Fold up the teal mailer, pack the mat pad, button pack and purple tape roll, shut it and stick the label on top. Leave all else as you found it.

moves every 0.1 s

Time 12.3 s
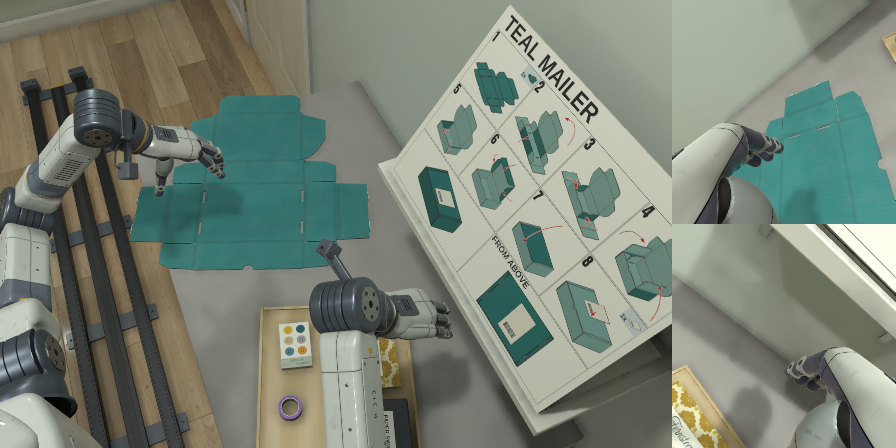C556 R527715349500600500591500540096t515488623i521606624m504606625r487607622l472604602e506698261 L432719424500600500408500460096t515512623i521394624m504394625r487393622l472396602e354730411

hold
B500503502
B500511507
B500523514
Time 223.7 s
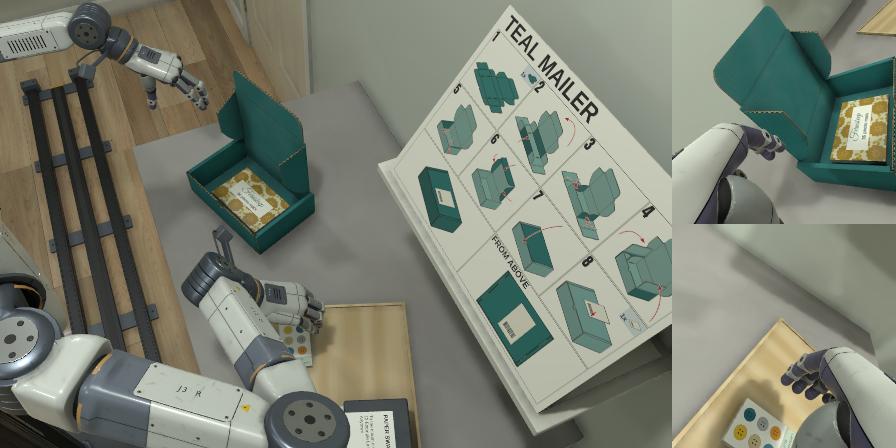C556 R480748367500600501599500515080t515499624i521594625m504594625r487595622l473592608e491674293 L416727483518598498402518512096t515512623i523394624m506394626r490459566l479461560e304692475

hold
R501500500
hold
hold
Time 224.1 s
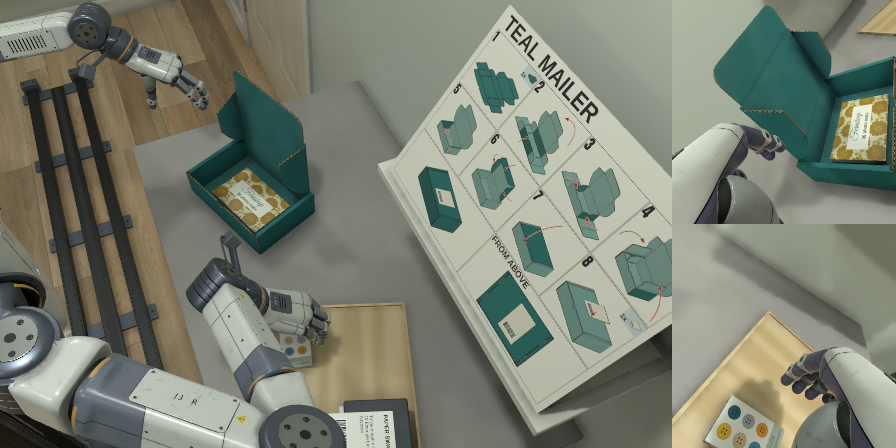C556 R482748365500600499599500512080t515499624i521594625m504594625r487595622l473592608e490674290 L416727483517598498402518512096t515512623i523395624m506394626r490459566l479461560e304692475

hold
hold
R500500500
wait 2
R500500499
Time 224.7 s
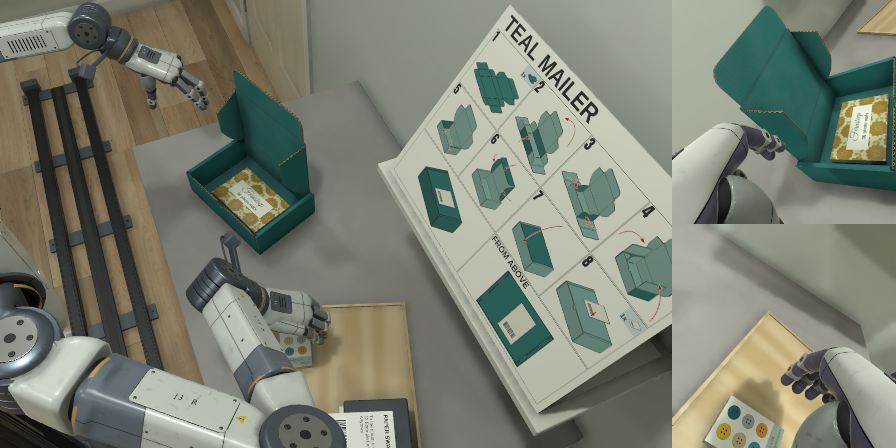C556 R482748365500600499599500513080t515499624i521594625m504594625r487595622l473592608e490674290 L416727483517598498402518512096t515512623i523395624m506394626r490459566l479461560e304692475

hold
hold
hold
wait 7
R500513500
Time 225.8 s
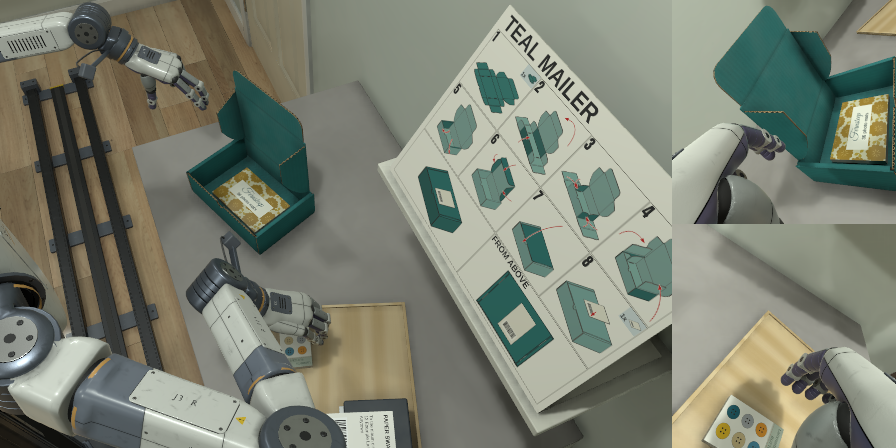C556 R482748365500600500599500512080t515499624i521594625m504594625r487595622l473592608e490674290 L416727483517598498402518512096t515512623i523395624m506394626r490459566l479461560e304692475

R500526500
R500532500
R500530500
R500526500
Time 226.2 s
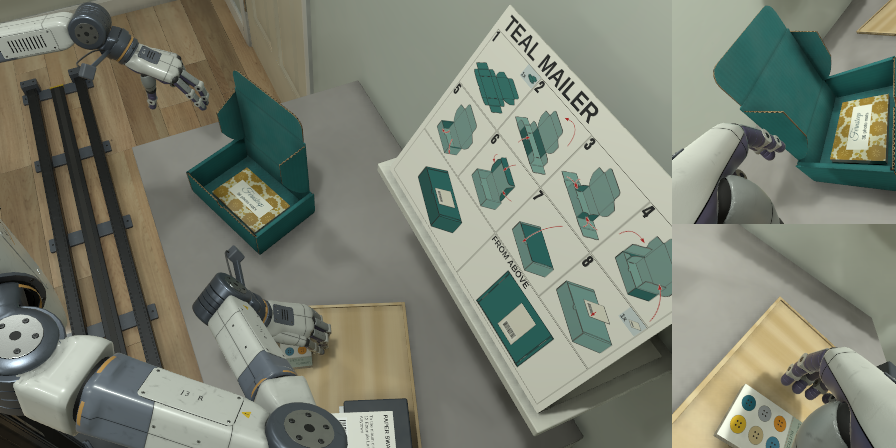C556 R482761365500600499599500512080t515499624i521594625m504594625r487595622l473592608e490679293 L416727483517598498402518512096t515512623i523395624m506394626r490459566l479461560e304692475

R499522500e501508508
R500516499
R500510500
hold
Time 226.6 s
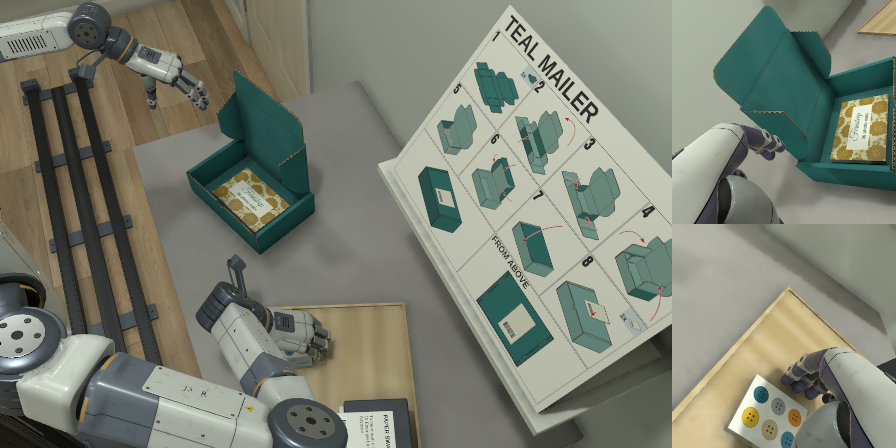C556 R482766364500600499599500513080t515499624i521594625m504594625r487595622l473592608e491682295 L416727483517598498402518512096t515512623i523395624m506394626r490459566l479461560e304692475

R500502500
hold
R500500500t500507500i500493500m500495500r500496500l500494501
R500500500500501500500l500494501
Rt500507500i500494500m500495500r500496500l500496500
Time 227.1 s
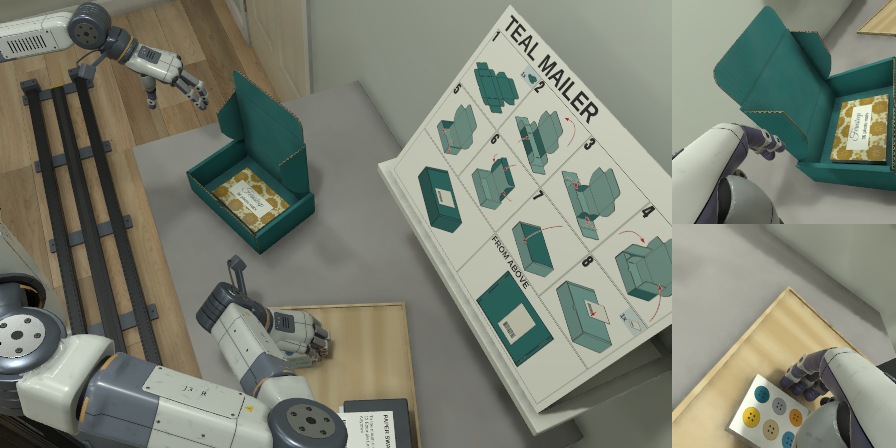C556 R482767364500600500599500512070t515504624i521588625m504590625r487592622l473585610e491682295 L416727483517598498402518512096t515512623i523395624m506394626r490459566l479461560e304692475

Rt500506500i500494500m500495500r500496500l499501499
Rt500506500i500494500m500495500r500496500l499503498
Rt500505500i500494500m500495500r500495500l499506498
Rt500505500i500494500m500495500r500495500l499508498
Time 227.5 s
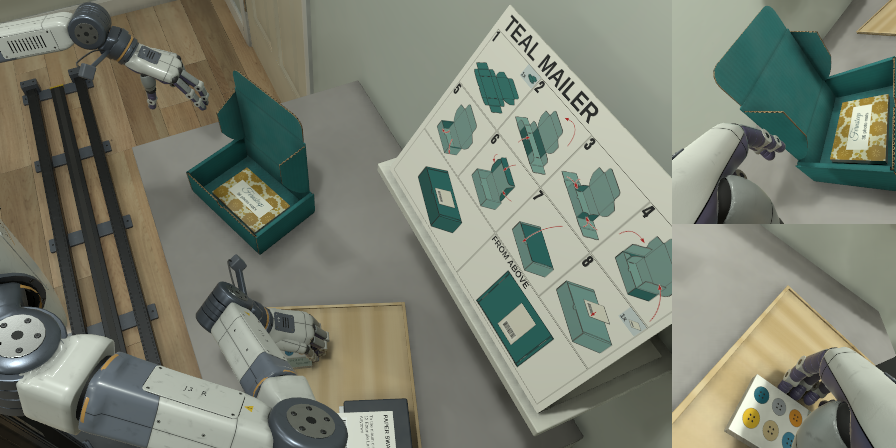C556 R482767364500600500599500512058t515510624i521582625m504585625r487587622l474583611e491682295 L416727483517598498402518512096t515512623i523394624m506394626r490459566l479461560e304692475

Rt500500501i500500501m500495500r500495500
Ri500501500m500495500r500495500
Rm500495500r500495500
Rt501515498i500492499m500497499r500494500
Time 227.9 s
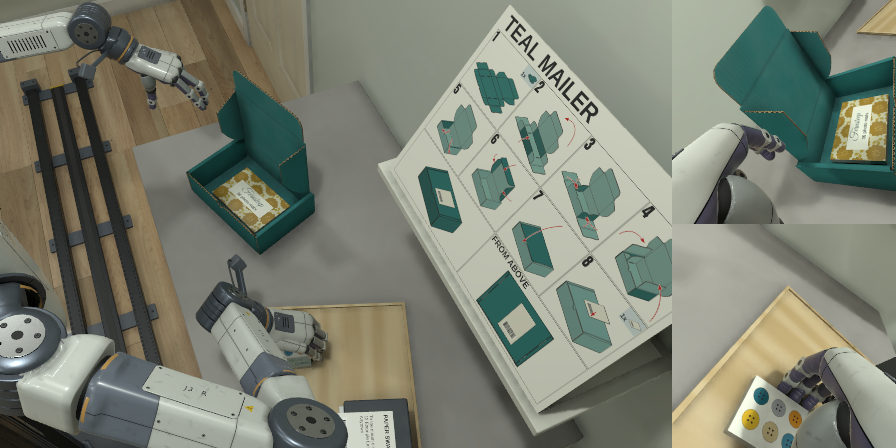C556 R482767365500600500599500512057t515509625i521582625m504580625r487580622l472590609e491682295 L416727483517598498402518512096t515512623i523394624m506394626r490459566l479461560e304692475

Rt502531494i499484498m500495499l500499500
Rt503542488i499479496m500491497r501495499l500498501
Rt502539489r501494499l500498501
Rt502540488i500476495m501487497l500498501
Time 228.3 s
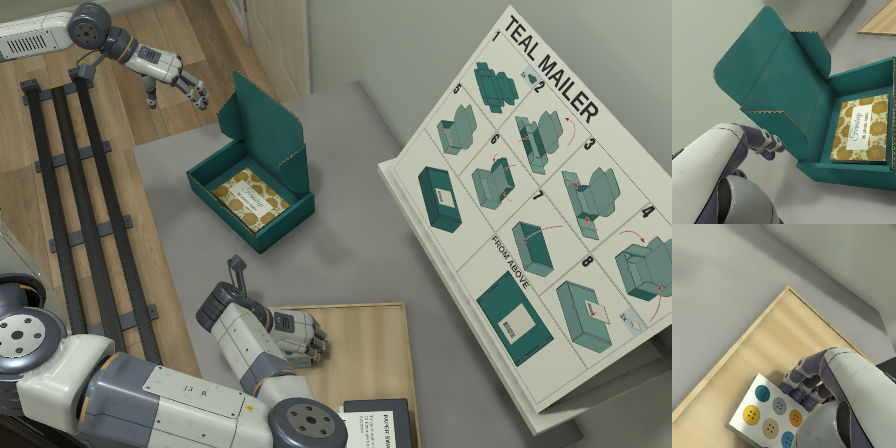C556 R482767364500600499599500512051t517514624i521580625m504580625r487580622l472589609e491682295 L416727483517598498402518512096t515512623i523395624m506394626r490459566l479461560e304692475

Rt501539488l500499500
hold
hold
hold
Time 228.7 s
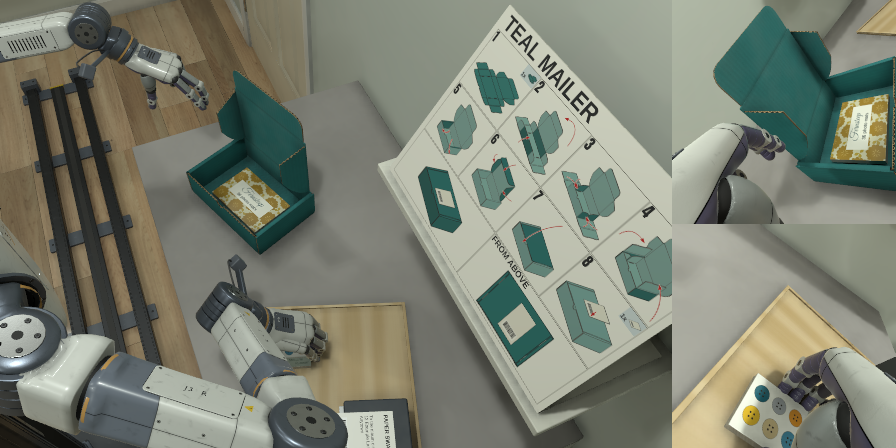C556 R482767364500600500599500512051t517514624i521580625m504580625r488580622l473584610e491682295 L416727483517598498402518512096t515512623i523395624m506394626r490459566l479461560e304692475

hold
R500491500
R500480500
R500466502500499500500
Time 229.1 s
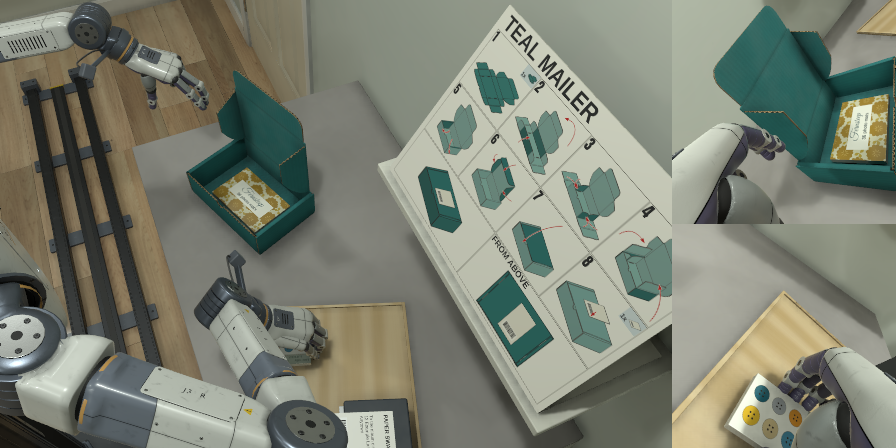C556 R482761365500600500599500512051t517514624i521580625m504580625r488580622l473584610e491681294 L416727483517598498402518512096t515512623i523395624m506394626r490459566l479461560e304692475

R498459505500498500500e501482494
R492464517500494500500e504486509
R486476530500490500500e508491525
R482487541500487500500t500539488
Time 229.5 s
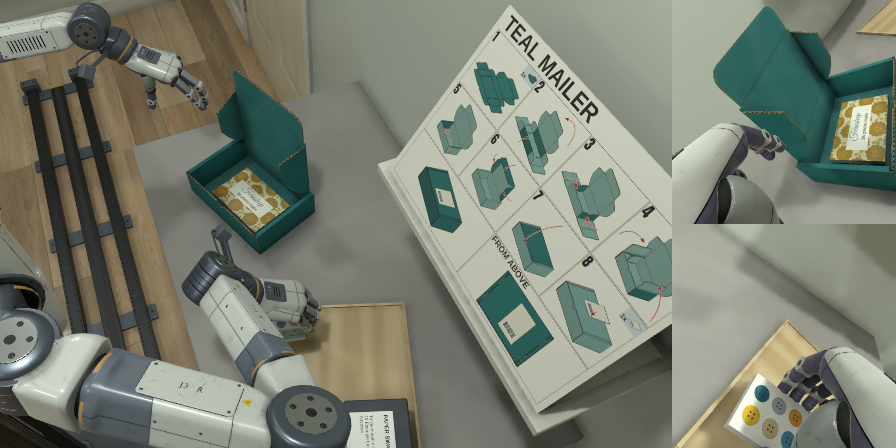C556 R478749373500600500598500522051t516514624i521580625m504580625r488580622l473584610e492675297 L416727483517598498402518512096t515512623i523395624m506394626r490459566l479461560e304692475

R480493546500485500500
R478496549500483500500
R478496549500483500500e503499547
R478496549500484500500e501497547
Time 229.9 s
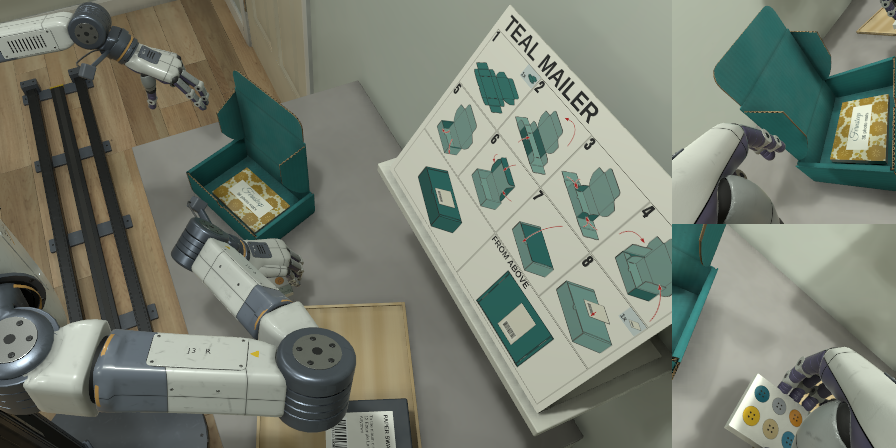C556 R469747393500600499590500543051t516514624i521580625m504580625r488580622l473585610e494676315 L416727483517598498402517513096t515512623i523395624m506394626r490459566l479461560e304692475

R478495550500484500500e498499545
R478496549500484500500e496499542
R478496549501485500500e493500542
R478498548501488500500e491501542
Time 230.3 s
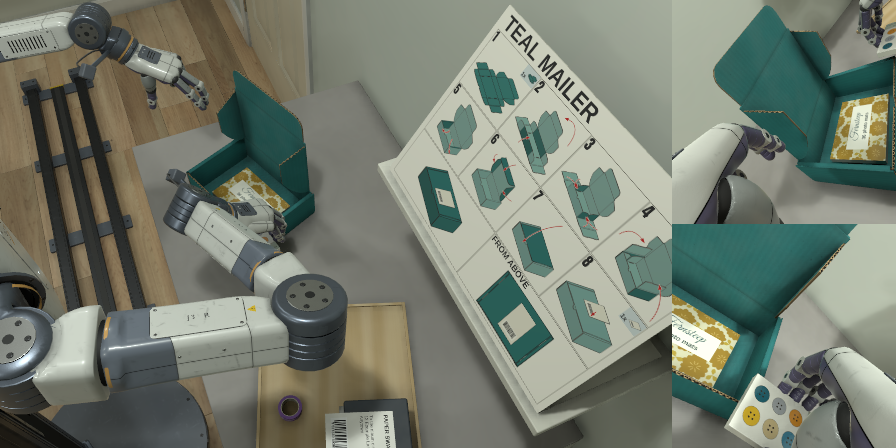C556 R460745413501600499579500562051t516514624i521580625m504580625r488580622l473585610e493675334 L416727483517598498402517512096t515512623i523395624m506394626r490459566l479461560e304692475

R478499548501491501500e487502544
R478500549500494500500e484503546
R478500549500496500500e482504544
R478501549501497500500e478505544
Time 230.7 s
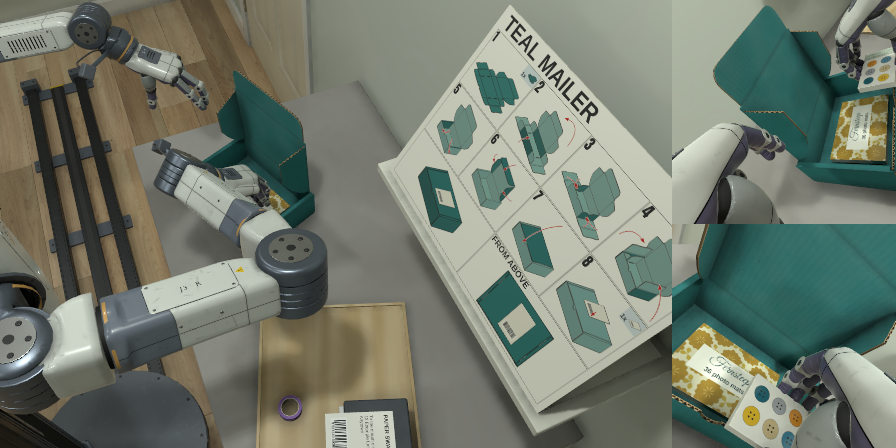C556 R451745433500600499573501568051t516514624i521580625m504580625r488580622l473585610e486676352 L416727483517598498402517512096t515512623i523395624m506394626r490459566l479461560e304692475

R478501549501498500500e476505542
R478501548501498500500e473506541
R479501545501498500500e474505535
R486501529e482502523
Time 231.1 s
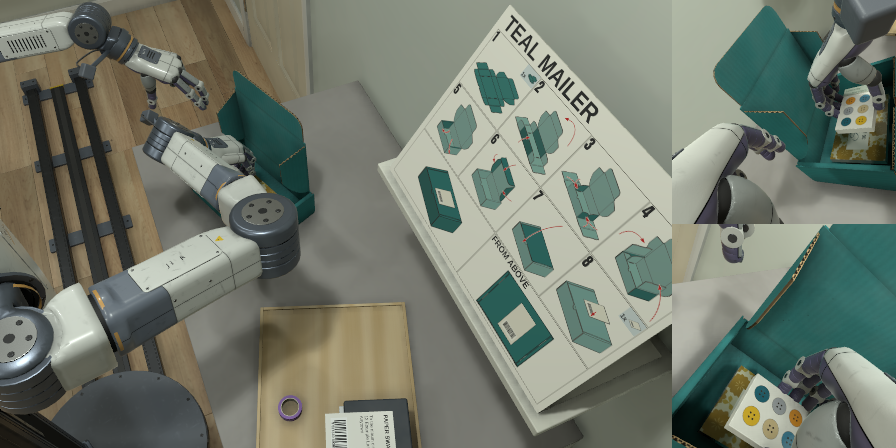C556 R442746452500600500571500570051t516514624i521580625m504580625r488580622l473585610e476678368 L416727483517598498402518512096t515512623i523395624m506394626r490459566l479461560e304692475

R495500512500499500500
hold
R501499498501500500500
R500500499t499539488m500488498
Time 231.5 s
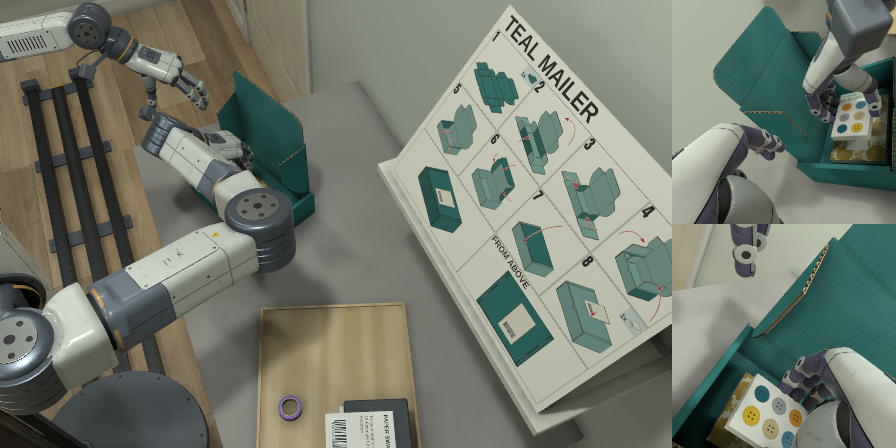C556 R442746453500600500571500570051t516514624i521580625m504580625r488580622l473585610e474678371 L416727483517598498402518513096t515512623i523394624m506394626r490459566l479461560e304692475

hold
hold
hold
hold
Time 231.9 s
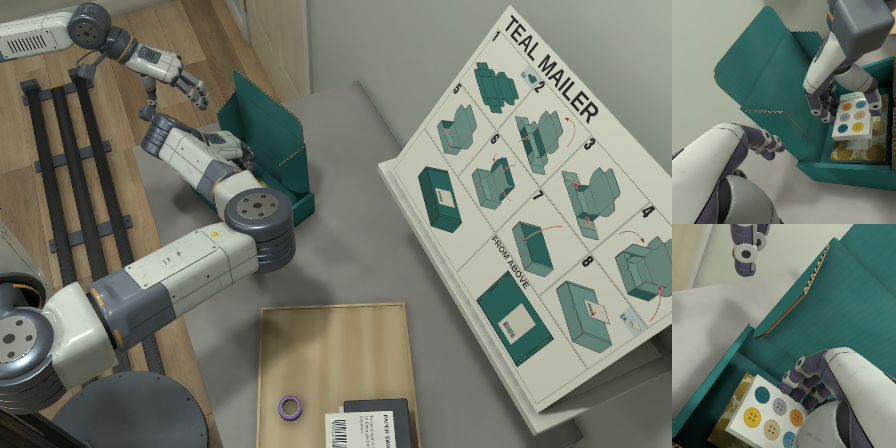C556 R441746453500600500571500570051t514514624i521580625m504580625r488580622l473585610e474678371 L416727483517598498402518512096t515512623i523395624m506394626r490459566l479461560e304692475

hold
hold
Rt502539488
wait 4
R507505506
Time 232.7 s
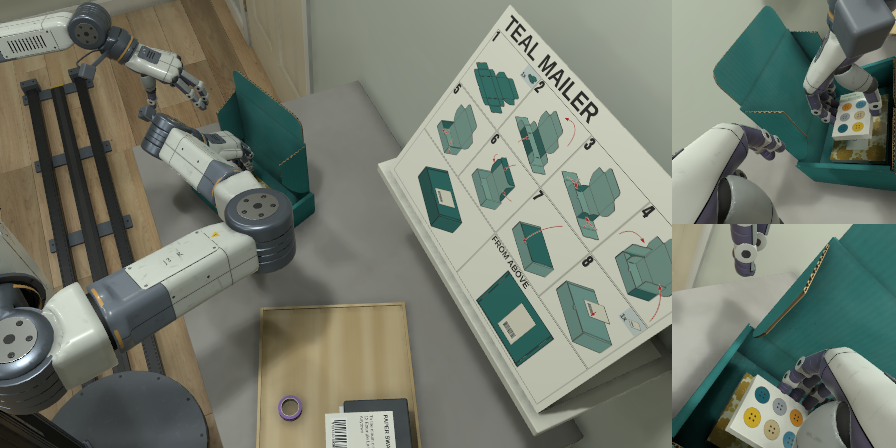C556 R442746453500600500571500570051t514514624i521580625m504580625r488580622l473586610e474678371 L416727483517598498402518512096t515512623i523394624m506394626r490459566l479461560e304692475

R512511512t503539488
R510520510
R504526505
R501529501
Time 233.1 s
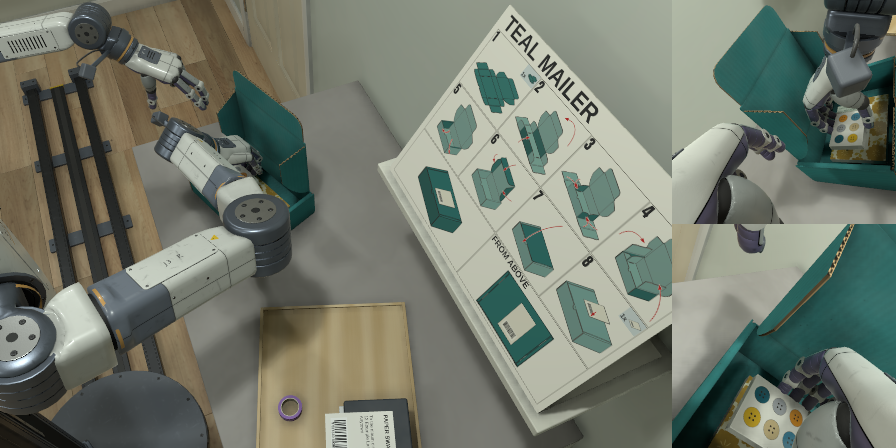C556 R445755456500600500571500570051t514514624i521580625m504580625r488580622l473586610e472683371 L416727483517598498402518512096t515512623i523394624m506394626r490459566l479461560e304692475

R500529500e494514502
R500522499
R500514500
R500510500
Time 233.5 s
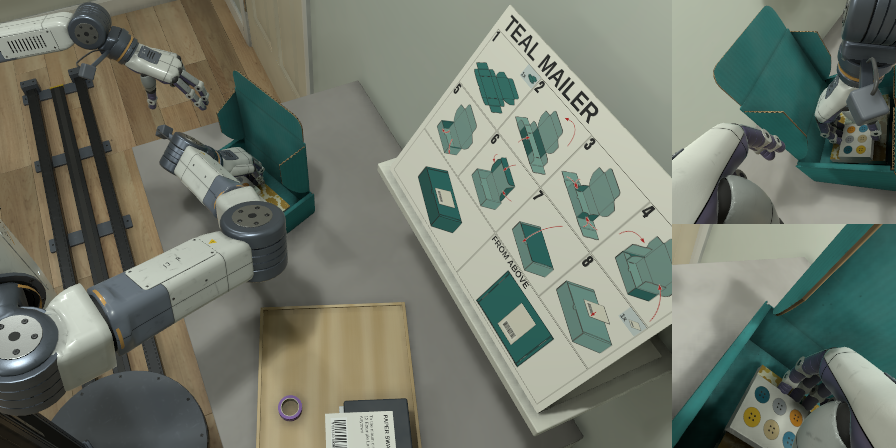C556 R445763456500600500571500570051t514514624i521580625m504580625r488580622l473586610e471687372 L416727483517598498402518512096t515512623i523394624m506394626r490459566l479461560e304692475

R500509500
hold
R500502500
Rt504539488r500493499
